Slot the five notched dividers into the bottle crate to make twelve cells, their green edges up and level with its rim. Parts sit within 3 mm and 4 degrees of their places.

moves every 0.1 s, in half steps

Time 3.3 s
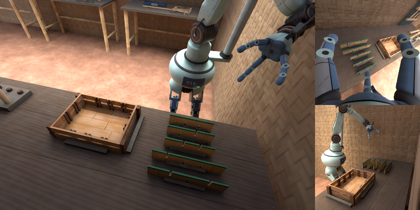C545 R580563357429547447445511583142t500418647i571541647m429541647e582491453

Rt500501500i499500500m501500500
R499500498500502497500t500512500i490494500m510494500
R495500497501506492500
R486500493500512482500t500511499i491495499m509495499
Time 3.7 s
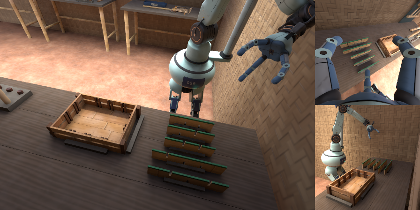C545 R579564357430551450449513585126t500429647i561535647m439535647e582491453

R477500488501518470500t500507499i491495499m509495499
R470500483499528456500t500506500i490495500m510495500
R462502480496536446500t500505500i490494500m510494500
R455502478489542438500t500506500i489494500m511494500
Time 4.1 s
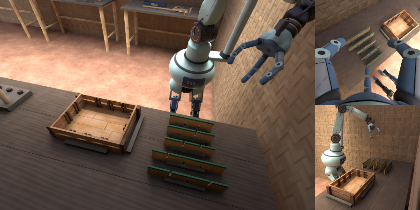C545 R572565353442573463477529593104t500437647i551529647m449529647e579491453

R451502476483548433500t500507500i490494500m510494500
R449502478478550434500t500508500i490494500m510494500
R451504479474552435500t500508500i490494500m510494500
R451504479468556438500t500508500i490494500m510494500
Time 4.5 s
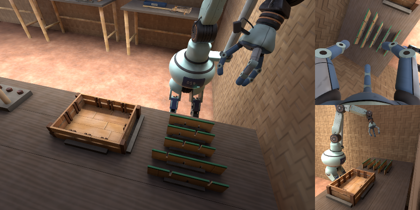C545 R562566349470589466532543584080t500446646i539523647m461523647e574490454

R452506481464558442500t500509500i490494500m510494500
R453506482459558446500t500510500i490494500m510494500
R454506484457556450500t500512500i490494500m511494500
R461506486461550457500t500512500i491495500m509495500
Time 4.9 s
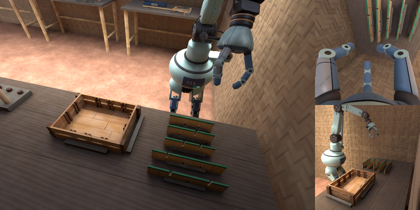C545 R552567344487584448579541546054t500459647i527516647m473516647e571489458

R468506488466542466500t500512500i496497500m505497500
R478504493475532477500t500512500i496498500m503498500
R486502496486520486500t500503499i495497498m505497498
R493502498492510494500t500510496i483490493m516491493
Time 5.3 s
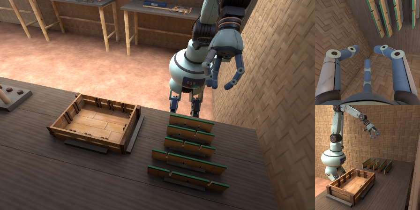C545 R548568342488577438592533522037t500469646i522512646m479512646e571488461

Rt500504499i495497498m505497498
Rt500513497i488493495m512493495
Rt500500503i509505504m491505504
Rt500498502
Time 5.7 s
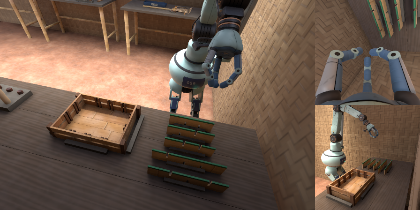C545 R548568342487577437592533521022t500478645i515509644m485509644e571488461

Rm490506504
hold
B501498499
B503493495
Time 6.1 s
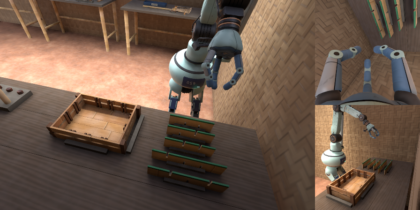C545 R547568342487577437592533521035t500474646i522513647m478513646e571488461

B506486490
B508479486
B510473483
B512470481
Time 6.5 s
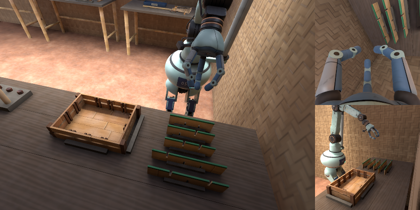C545 R531568340484577438593533517035t500474646i522513647m478513646e561488458

B513468479
B514466477
B513467478
B512470480
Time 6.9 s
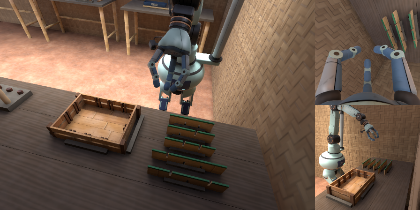C545 R506568339480577439594533511035t500474646i522513647m478513646e545488455

B510474483
B509479486
B506485490
B503492495
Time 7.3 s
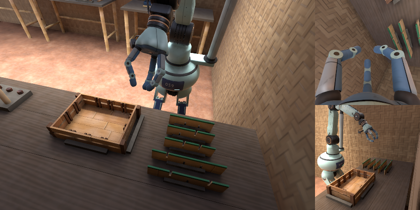C545 R492568339478577440594532507035t500474646i522513647m478513646e534488453

hold
hold
hold
hold
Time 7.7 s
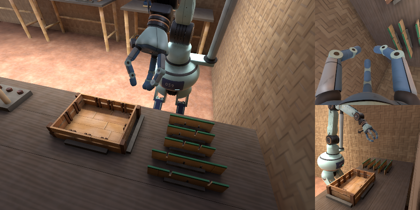C545 R493568339478577440594533507035t500474646i522513647m478513646e534488453

hold
hold
hold
R503504500500502497500
R506510500501506493500
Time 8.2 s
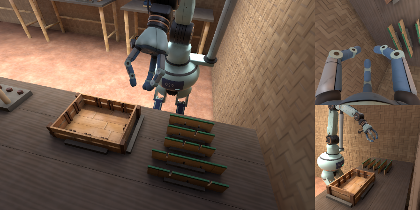C545 R493569339478577440595531506035t500474646i522513647m478513646e534488453

R514518499502512486500
R523526498503518481500
R528536498504524474500
R534544498505532470500
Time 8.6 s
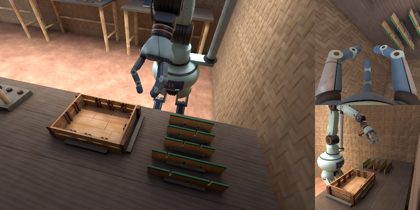C545 R499575339482582445598515491035t500474646i522513647m478513646e533489450

R541554498507540464500
R547562498508546460500
R552568498511550459500
R554568496514552462500
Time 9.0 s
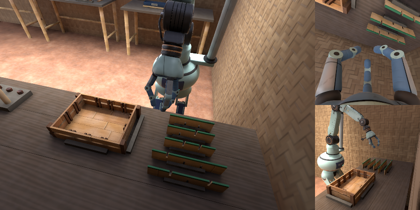C545 R509590339489590457589490456035t500474646i522513647m478513646e532492442

R554566496514554465500
R552568498515556468500
R552570498516558469500
R554568496518558473500
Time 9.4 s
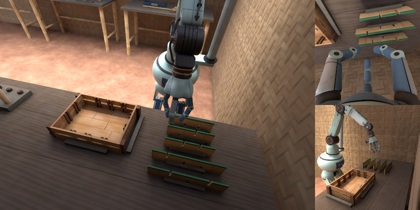C545 R521605338495596472559480422035t500474646i522513647m478513646e533497430

R554568496520558477500
R554568496520560480500
R552568498519560484500
R549564498518556489500
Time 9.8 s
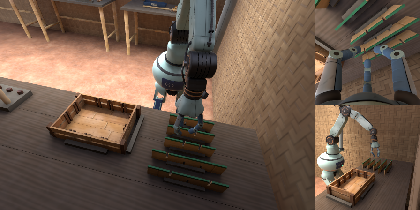C545 R533620338498599488516488402035t500474646i522513647m478513646e535505417

R545560497516552490500
R539552497514546493500
R531538498511536496500
R524530500510528498500
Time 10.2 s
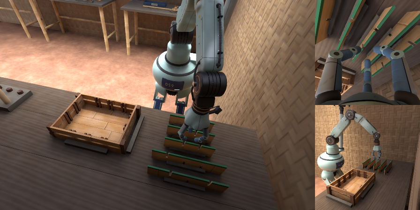C545 R541630338500600498484498401035t500474646i522513647m478513646e538513408

R516520500507518498500
R508512499503510500500
R503506500
hold
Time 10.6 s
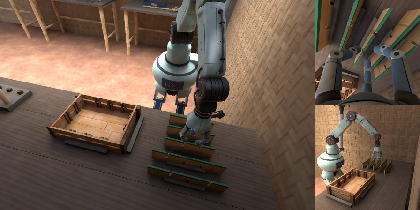C545 R543632338500600500477500403035t500474646i522513647m478513646e539516405

hold
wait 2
R500512500t500505500i495498500m504498500
R502528501501502498500
R502542501i495497500m504498500
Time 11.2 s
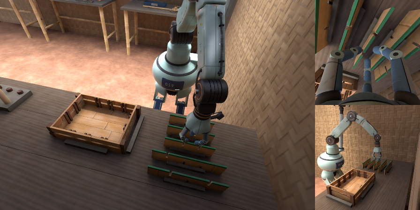C545 R543635338500600501477501403030t500477646i520512647m480512647e539517404

R500550500500500500500t500505500i495497500m504497500
R500544500t500505500i496497500m504497500
R500532500i495497500m504497500
R499516502t500505500i495497500m504498500
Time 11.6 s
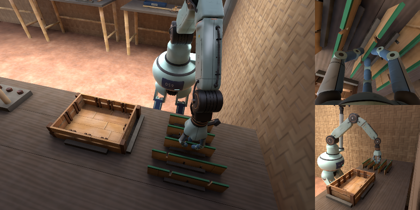C545 R543645338500600501477501403019t500483646i515508647m484509647e539522400

Rt500505500i495497500m504498500
R500500500t500505500i495497500m504498500
Rt500504500m504498500
Rt500504498i493496496m506497497
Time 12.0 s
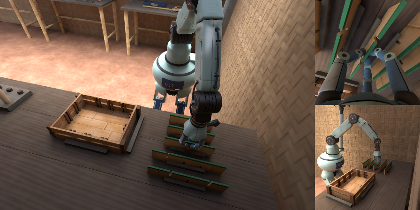C545 R543645338500600501477501403010t500487647i510507648m488507647e539522400

Rt500513492i483489487m516490489
Rt500520488i476485481m522486483
Rt500517490i482487486m517489487
Rt500518489i481487485m518488486
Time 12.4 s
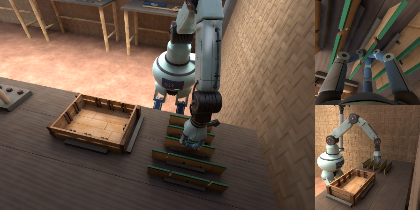C545 R543645338500600501477501403002t500489646i505505644m493505644e539522400

Rt500519489i481486485m519488486
R500496500t500522487i477484481m522486482
R500484500t500524484i475483477m525484478
R500468500t500525484i474482476
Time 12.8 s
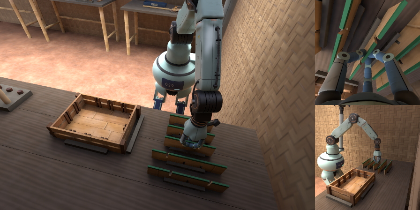C545 R543644338500600501477501403001t500489646i504505644m494505644e539521400

R500444500
R500426500m525484478
R497416500
R493418502500498500500
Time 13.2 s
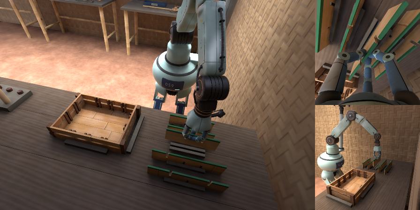C545 R543629338500600500477500403001t500489646i504505644m494505644e539514407

R481436507502490501500
R464458511502484501500
R443480517500476500500
R424494524500466500500
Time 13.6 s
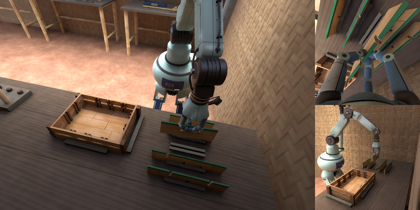C545 R535619341500600500488500401001t500489646i504505644m494505644e536508413

R403500530502458501500
R388500535502450501500
R379500539500446500500
R375500540502444501500
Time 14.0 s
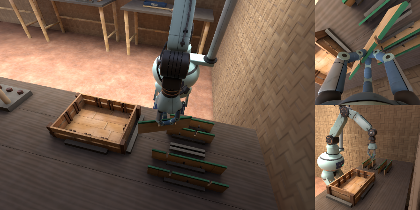C545 R511619348500600501525500403001t500489646i504505644m494505644e527506417

R375500540500444503500
R374500539500444503500
R374500539502444501500
R375500540502444501500
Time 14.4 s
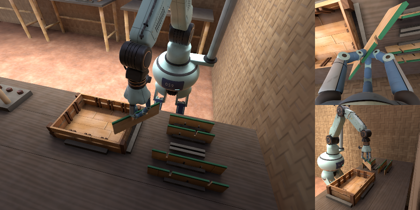C545 R484619357500600501562500422001t500489645i504505644m494505644e516507420

R375500540500444503500
R377500539500444503500
R385504535502448501500
R396506532503454500500
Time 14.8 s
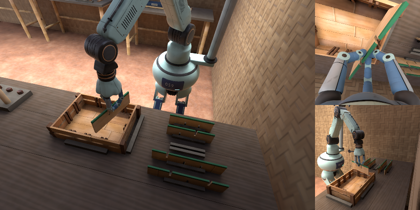C545 R457619365500600500588500453001t500489645i504505644m494505644e505510421

R414510526506462500500
R436512519506472500500
R458510512506480500500
R475506508506488500500
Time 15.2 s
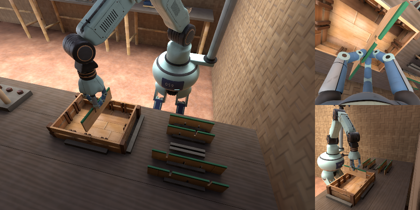C545 R442621370501600504597500475001t500489645i504505644m494505644e496516420

R489504504
hold
hold
hold
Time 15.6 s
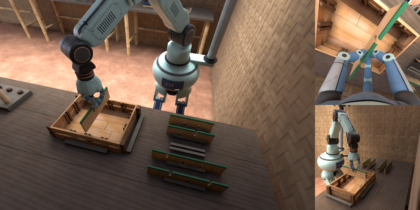C545 R441622371501600506597500476001t500489645i504505644m494505644e495517420

hold
hold
hold
R503504500500498503500
R503510500502494504500
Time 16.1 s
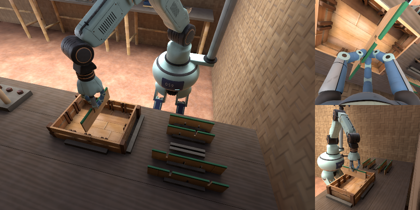C545 R441623371500600506597502478001t500489645i504505644m494505644e495517420

R503512500
R500514500
R498512499499500502500
R500510497497500500500
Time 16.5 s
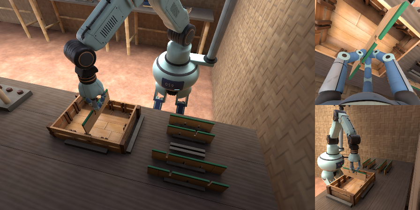C545 R441625370499600506598503479001t500489645i504505644m494505644e495518419

R500508500494500500500
R499508504493500502500
R500506506495500503500
R502506504
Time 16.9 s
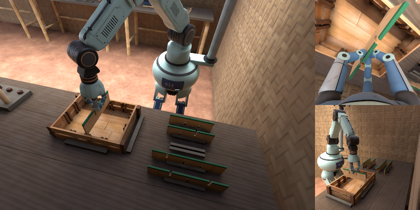C545 R441627371497600502598503479001t500489645i504505644m494505644e495517420

R502514501
R500526500
R500534500
R500538500
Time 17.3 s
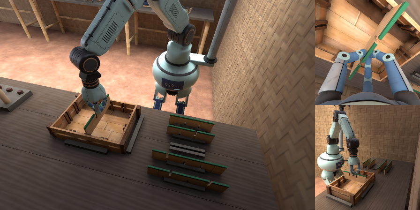C545 R441633371498600502598503479001t500489645i504505644m494505644e494519419

R500538500
R500538500
R500532500
R500526500
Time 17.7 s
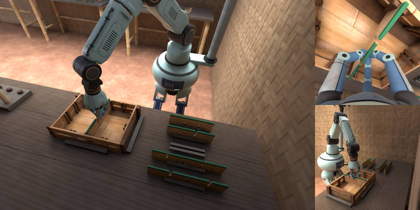C545 R441641371498600502598503479001t500489645i504505644m494505644e492523416

R500518500
R500510500
R500504500
hold
hold
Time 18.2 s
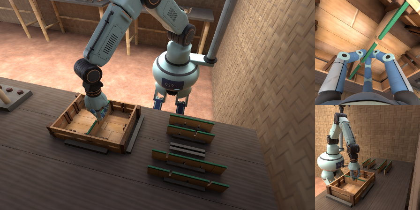C545 R441643371497600502598503479001t500489645i504505644m494505644e491525415

Rt500519489i480486483m520487484
Rt500507497i492495496m507495496
Rt500499500i501500500m499500500
Rt500497500i503502500m497502500
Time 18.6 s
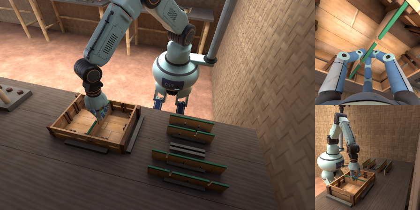C545 R441643371497600502598503479004t500487646i505506645m492506644e491525415

Rt500497499i503502499
hold
hold
Ri502501500
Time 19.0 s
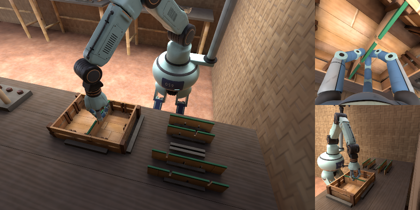C545 R441643371497600502598503479009t500485645i508508644m491507644e491524415

Rt500499501i505501502m497501502
Rt500498501i506501502m496501502
Rm495501502
Ri504500501
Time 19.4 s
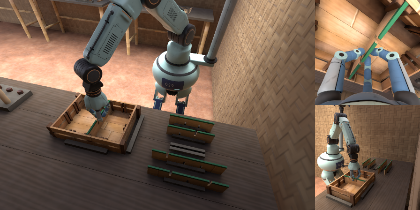C545 R441643371497600502598503479016t500483646i513509646m487508646e491524416

hold
hold
R503490500
R504474498497502500500
R508452497492504506500
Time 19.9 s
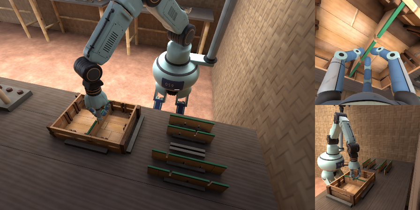C545 R442640371497600501598503478017t500483646i515508646m486508646e492523416

R512434495487506515500t500493500i506504500m494504500
R526424485480512520500t500491500i508505500m492505500
R542424473475518520500
R558428460469526518500
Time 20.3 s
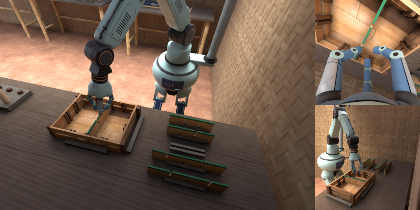C545 R447625367483598488594512469032t500475646i521512646m479512646e504509424

R573438449464534511500
R586460437462540501500
R597480428461546490500
R601494426463546481500
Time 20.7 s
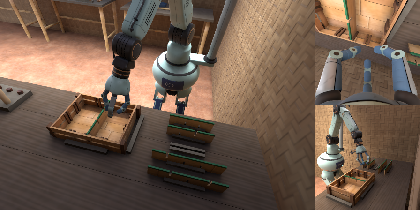C545 R465615353474591468580502440036t500474646i523513646m478513646e517501428

R604498423465546473500
R605502421471546467500
R605506421479544463500
R605516419487544460500
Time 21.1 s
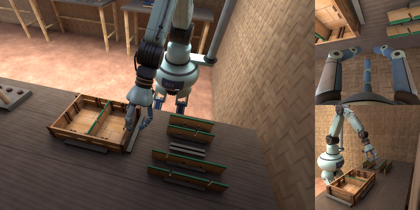C545 R487615336480588457552472419036t500474646i523513646m478513646e523502424

R605528419497546458500
R605540419504548459500
R602548419513546461500
R592552427520544467500
